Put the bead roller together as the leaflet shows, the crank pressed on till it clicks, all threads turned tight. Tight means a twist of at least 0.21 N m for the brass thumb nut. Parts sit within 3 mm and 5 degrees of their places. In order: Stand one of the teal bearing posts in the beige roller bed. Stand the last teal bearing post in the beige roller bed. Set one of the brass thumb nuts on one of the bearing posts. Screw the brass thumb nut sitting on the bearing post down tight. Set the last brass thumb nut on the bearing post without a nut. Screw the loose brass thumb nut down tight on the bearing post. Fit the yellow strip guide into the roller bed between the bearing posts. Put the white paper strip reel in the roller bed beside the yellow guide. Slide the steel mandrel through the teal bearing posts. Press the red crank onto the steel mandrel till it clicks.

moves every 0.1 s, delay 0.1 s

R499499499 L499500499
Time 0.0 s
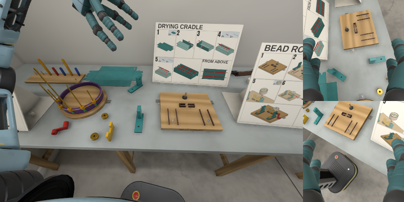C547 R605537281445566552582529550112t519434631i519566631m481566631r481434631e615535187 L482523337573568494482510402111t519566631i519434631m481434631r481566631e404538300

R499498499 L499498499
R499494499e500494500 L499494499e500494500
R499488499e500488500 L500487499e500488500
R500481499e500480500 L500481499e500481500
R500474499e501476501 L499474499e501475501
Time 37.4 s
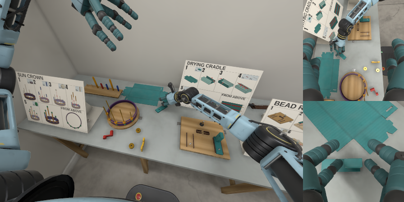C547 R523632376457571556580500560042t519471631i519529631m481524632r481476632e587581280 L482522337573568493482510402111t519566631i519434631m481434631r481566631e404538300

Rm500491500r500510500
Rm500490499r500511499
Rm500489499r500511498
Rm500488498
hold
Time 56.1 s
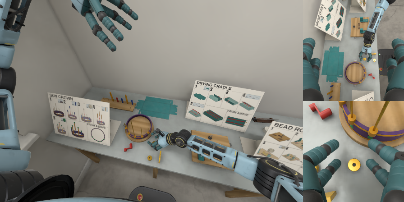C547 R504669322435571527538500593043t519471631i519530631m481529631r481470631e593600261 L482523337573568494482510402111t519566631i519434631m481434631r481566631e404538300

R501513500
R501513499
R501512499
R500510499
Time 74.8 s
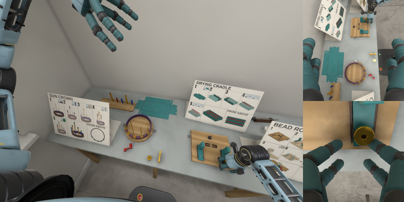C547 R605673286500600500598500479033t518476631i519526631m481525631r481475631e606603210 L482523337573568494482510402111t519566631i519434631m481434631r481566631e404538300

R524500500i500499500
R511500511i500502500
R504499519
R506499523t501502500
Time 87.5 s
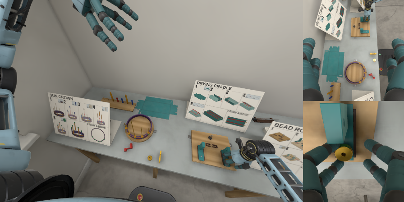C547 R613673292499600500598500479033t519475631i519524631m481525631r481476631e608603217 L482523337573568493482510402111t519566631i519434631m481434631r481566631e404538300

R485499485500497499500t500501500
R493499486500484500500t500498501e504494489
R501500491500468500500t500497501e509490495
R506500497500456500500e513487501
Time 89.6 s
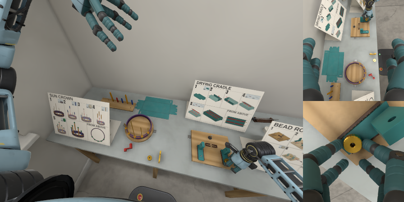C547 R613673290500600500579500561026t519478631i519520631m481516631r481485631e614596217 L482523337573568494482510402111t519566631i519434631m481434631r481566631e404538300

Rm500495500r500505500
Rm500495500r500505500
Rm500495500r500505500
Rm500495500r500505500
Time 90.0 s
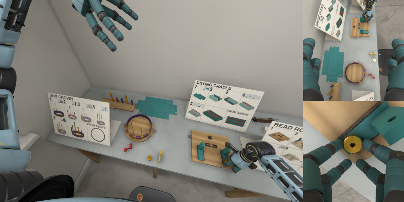C547 R613673290500600500579500561026t519478631i519520631m481510631r481490631e614596217 L482523337573568494482510402111t519566631i519434631m481434631r481566631e404538300

Rm500495500r500505500
Rm500495500r500504500
Rt500511496i500484494m500487493r500514493
Rt500521491i500470485m500474482r500527482
Rt500528486i500461476m500465472r500535471
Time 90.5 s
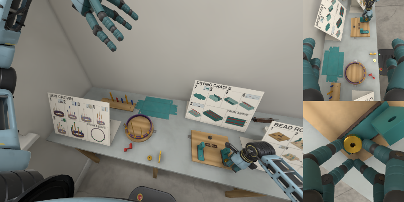C547 R613673290500600500579500561022t519480630i519519631m481506630r481495631e614596217 L482523337573568494482510402111t519566631i519434631m481434631r481566631e404538300

R499499499t500526488r500534473
Ri500462477m500467474
hold
Rt500522490i500465480m500469477r500531476
Rt500523490i500464479m500468476r500532475
Rt500525488i500462477m500467474r500533473
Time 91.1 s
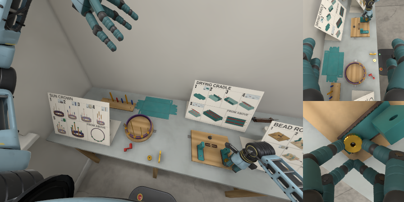C547 R613673290500600500579500561020t518481630i519518630m481505630r481496630e614596217 L482523337573568494482510402111t519566631i519434631m481434631r481566631e404538300

hold
R499498500500501500500
R497498499500508500500
R496498499501516500500
R495498498501522500500
R495498498501525500500
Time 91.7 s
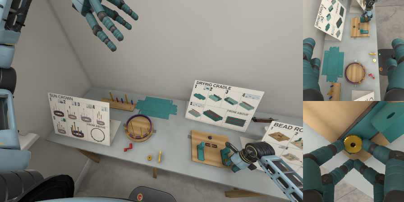C547 R612673290500600500586500550020t518481630i519518630m481505630r481496630e613596216 L482523337573568494482510402111t519566631i519434631m481434631r481566631e404538300

R495498498500526500500
R495498497500526500500
R495498498500526500500e492509498
R495498498500526500500e491510497
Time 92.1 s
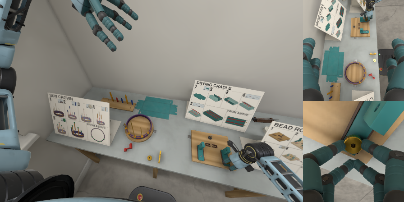C547 R611673289500600500597500524020t518482630i519518630m481505630r481496630e612598215 L482523337573568493482510402111t519566631i519434631m481434631r481566631e404538300

R495498498500526500500
R495498499500526500500
R495498499501526500500t501523489
R495499499501525500500
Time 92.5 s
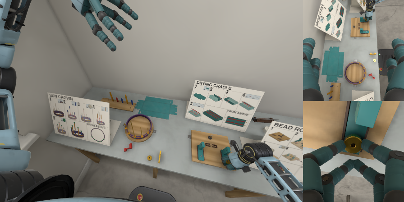C547 R610673289500600500600500495020t518482630i519518630m481505630r481496630e609601214 L482523337573568493482510402111t519566631i519434631m481434631r481566631e404538300

R496499499500518500500
hold
hold
hold
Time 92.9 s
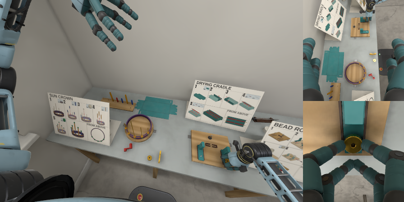C547 R609673289500600500598500480020t518482630i519518630m481505630r481496630e608602214 L482523337573568494482510402111t519566631i519434631m481434631r481566631e404538300

hold
R497498499501508500500
R496498500501515500500
R495499500500520500500e490509500
R495499500500522500500e489510501
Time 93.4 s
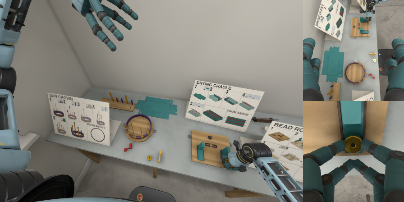C547 R608673289500600500596500472020t518482630i519518630m481505630r481496630e606603214 L482523337573568493482510402111t519566631i519434631m481434631r481566631e404538300

R495499501500523500500i499462476e488510501
R495499501500523500500i499462476e490509501
R495499501500523500500i499462476e490509502
R496499501500522500500i499462476e490508502
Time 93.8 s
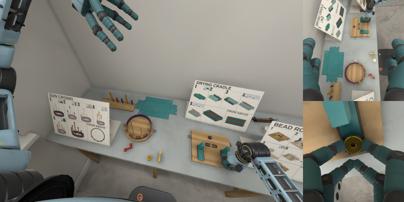C547 R607673290500600500586500450020t518482630i519518630m481505630r481496630e603606214 L482523337573568494482510402111t519566631i519434631m481434631r481566631e404538300

R496499501500516500500i498462476
Ri498461476
Ri498461475
Rt501522490i498461475
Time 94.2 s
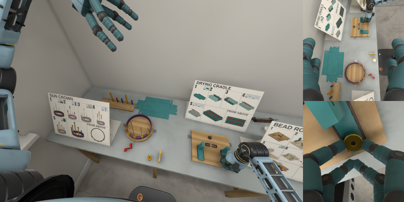C547 R607673290500600500577500437019t518482629i519518630m481505630r481496630e602608215 L482523337573568494482511402111t519566631i519434631m481434631r481566631e404538301

Ri498461475
Ri498461475
Rt500512496i499478491m500481489r500519489
Rt499500500i500500499m500499500r500501500
Rt500498500i500502500m500502500r500498500
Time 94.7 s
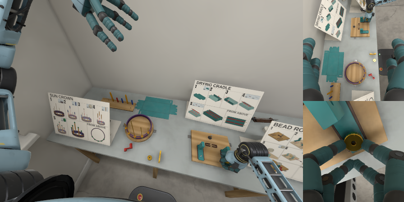C547 R606673290500600499577500436021t518482629i519519631m481506630r481495631e602608215 L482523337573568494482510402111t519566631i519434631m481434631r481566631e404538301

Rt500496500i500504500m500504500r500496500
R501499500t501491501i500506500m500513500r500487500
Rt501490501i500507500m500516500r500483500
Rt500495501i500507500m500515500
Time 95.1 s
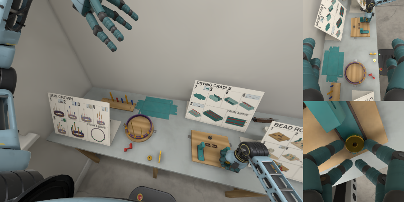C547 R607673290500600500577500436035t519474630i519526631m481515631r481485631e602608214 L482523337573568493482510402111t519566631i519434631m481434631r481566631e404538300

Rt500501501i500501500m500509500r500490500
R500499499i500498500
hold
Ri500497500m500501500
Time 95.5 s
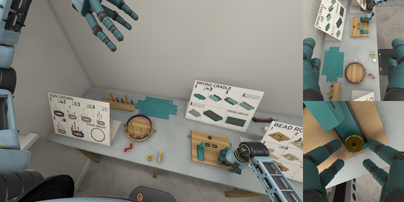C547 R607673290500600500577500436035t518475631i519527631m481524631r481475631e602608214 L482523337573568494482510402111t519566631i519434631m481434631r481566631e404538300

hold
Ri500499500
hold
R500499499500495500500
R501500498501486500500
R503500497501474500500
R505500496500462500500
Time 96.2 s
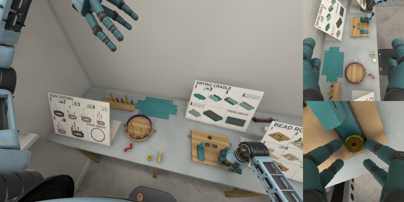C547 R607673290500600500582500443034t518475631i519525631m481525631r481475631e604606214 L482523337573568494482510402111t519566631i519434631m481434631r481566631e404538300

R507499496500453500500e518485500
R509499497500449500500e517484502
R509499498500448500500e516484503
R509499499500448500500e516484505
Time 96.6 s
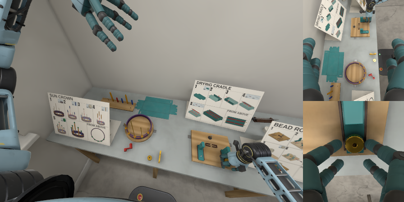C547 R609673289500600500599500490034t518475631i519525631m481525631r481475631e609601214 L482523337573568494482510402111t519566631i519434631m481434631r481566631e404538300

R508499500500448500500e515485506
R508499502500447501500e513486507
R506500502500456501500
R504500501500472501500
